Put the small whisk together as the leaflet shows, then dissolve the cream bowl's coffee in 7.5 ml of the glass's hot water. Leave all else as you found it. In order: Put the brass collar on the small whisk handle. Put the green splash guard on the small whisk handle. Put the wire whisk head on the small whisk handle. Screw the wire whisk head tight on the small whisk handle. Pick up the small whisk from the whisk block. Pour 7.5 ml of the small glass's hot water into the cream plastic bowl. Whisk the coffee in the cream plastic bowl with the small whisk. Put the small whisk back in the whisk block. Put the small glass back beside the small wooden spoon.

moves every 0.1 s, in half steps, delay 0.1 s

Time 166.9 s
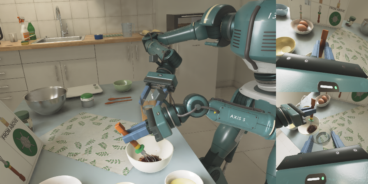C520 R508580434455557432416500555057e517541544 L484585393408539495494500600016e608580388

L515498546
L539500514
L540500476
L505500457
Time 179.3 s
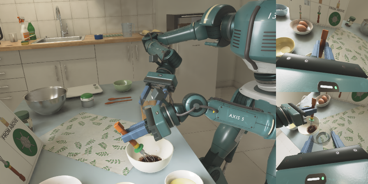C520 R508580433455557432416500555057e517541544 L489585395408539494494500600016e612582388

L466500532
L464500493
L490500454
L527500470
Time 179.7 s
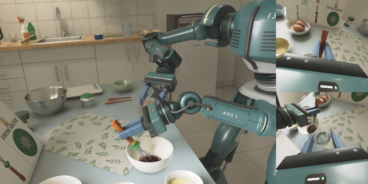C520 R508580434455557432416500555057e517541544 L484585394408539494494500600016e608580388

L546498514
L511498537
L466500535
L473500508
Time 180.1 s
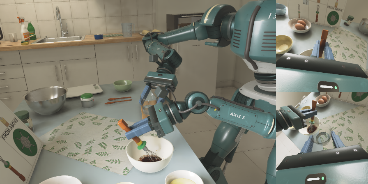C520 R508580434455557432416500555057e517541544 L486585399408539494494500600016e608582391

L502500479
L512500479
L506500492
hold
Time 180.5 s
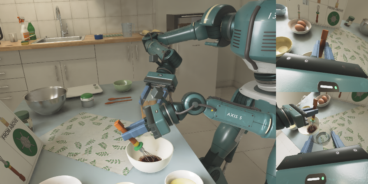C520 R508580434455557432416500555057e517541544 L486585396408539494494500600016e609582389

hold
hold
hold
hold
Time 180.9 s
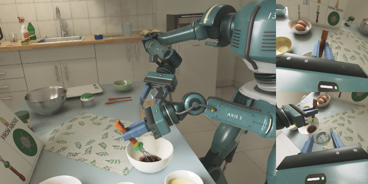C520 R508580434455557432416500555057e517541544 L486585395408539494494500600016e609582389

L487498515
L482498526
L513500513
L544500491
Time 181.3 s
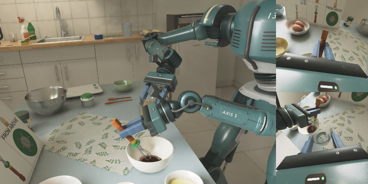C520 R508580434455557432416500555057e517541544 L486585399408539494494500600016e608582392

L525500464
L485500454
L461500486
L462498525e463484519
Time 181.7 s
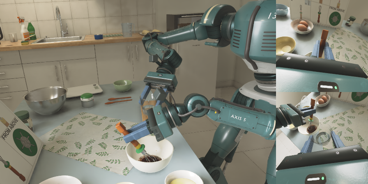C520 R508580433455557432416500555057e517541544 L485585393408539495494499600016e609580388

L496498541e492504519
L534500535
L541502496
L522500457
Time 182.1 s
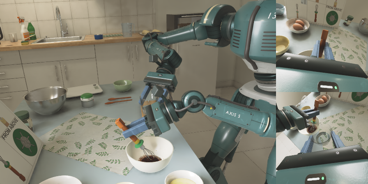C520 R508580434455557431416500555057e517541544 L489585398408539494493500600016e611583390

L484500460
L455498489
L468498529
L501498549
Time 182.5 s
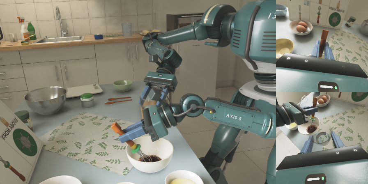C520 R508580434455557432416500555057e517541544 L483585395408539495494500600016e607580389

L534500525
L545500487
L515502460
L475500459
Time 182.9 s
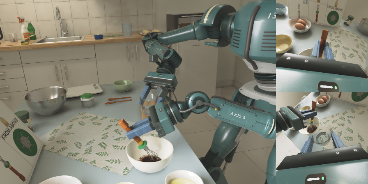C520 R508580434455557432416500555057e517541544 L489585395408539494494500600016e612582388

L460498495
L469498535
L508498542
L542500524
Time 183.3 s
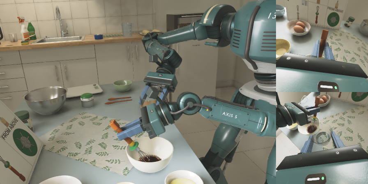C520 R508580434455557432416500555057e517541544 L485585398408539494494500600016e607581391

L538500483
L510500453
L474500468
L452500499
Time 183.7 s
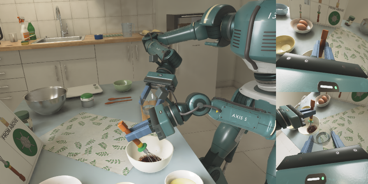C520 R508580433455557432416500555057e517541544 L487585392408539494494500600016e610581387

L476498535
L515498546
L538500516
L540500476e537510470
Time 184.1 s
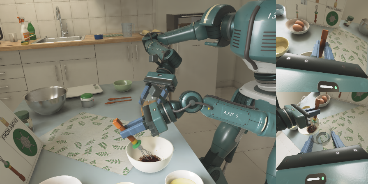C520 R508580434455557431416500555057e517541544 L488585399408539494493500600016e610583391

L505500457
L466500465
L458500508
L480498544
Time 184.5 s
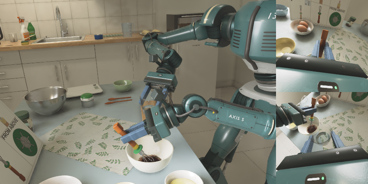C520 R508580434455557432416500555057e517541544 L484585394408539495494499600016e607580388

L519498540
L547500513
L531500473
L498500450
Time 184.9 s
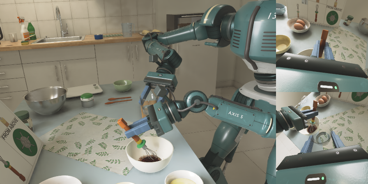C520 R508580434455557431416500555057e517541544 L490585396408539494494500600016e612583389

L466502475
L457500514
L485498540
L524498543
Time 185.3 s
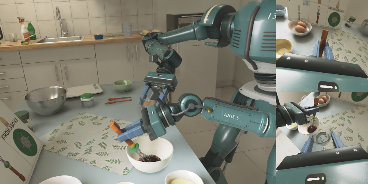C520 R508580434455557432416500555057e517541544 L484585397408539494494500600016e607580390

L542500506
L534500468
L504500473
L477500499
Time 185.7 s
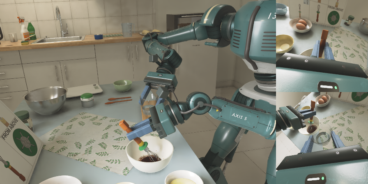C520 R508580433455557432416500555057e517541544 L489585394408539494494500600016e612583388

L477500509
hold
L500498500
hold
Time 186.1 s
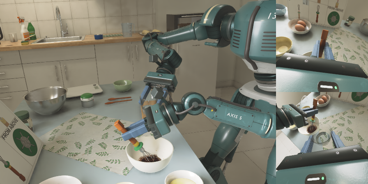C520 R508580434455557432416500555057e517541544 L486585396408539494494500600016e609582389

hold
hold
hold
hold
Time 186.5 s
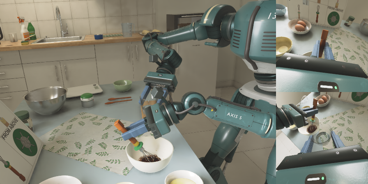C520 R508580434455557432416500555057e517541544 L486585396408539494494500600016e609582389

hold
hold
hold
hold
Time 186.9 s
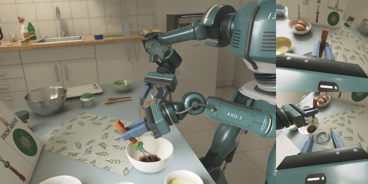C520 R508580434455557432416500555057e517541544 L486585396408539494494500600016e609582389

hold
hold
L503500499
L516502498
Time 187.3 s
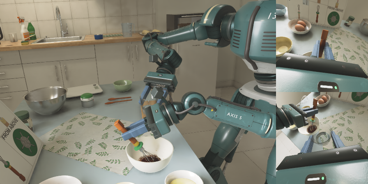C520 R508580434455557432416500555057e517541544 L487585396408539494494500600016e609582389

L523502499
L498500513
L471500521
L469500496
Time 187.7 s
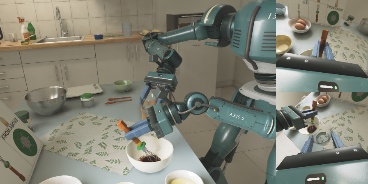C520 R508580434455557432416500555057e517541544 L486585398408539494494500600016e609582391

L488500465
L518500474
L538498501
L515498527e510510507
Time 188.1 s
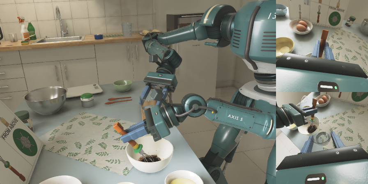C520 R508580434455557432416500555057e517541544 L488585394408539495494500600016e611582388

L482500534
L469500503
L480500469
L512500472
